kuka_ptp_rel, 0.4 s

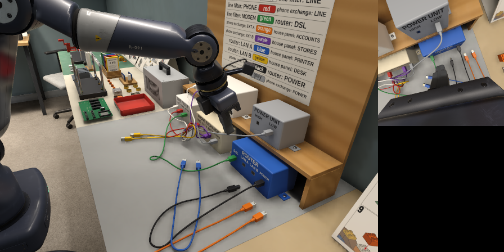R joints 20 36 62 7 60 -18, 635 -178 174, 38 -2 -92, -6 -100 0, 0. Torso joints 372. Base. Camera 299 -643 486, 39 79 -48, 90 -44 1

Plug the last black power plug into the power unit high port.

PTP_REL {A1 3.25, A2 5.62, A3 3.18, A4 2.16, A5 -8.07, A6 -4.82}
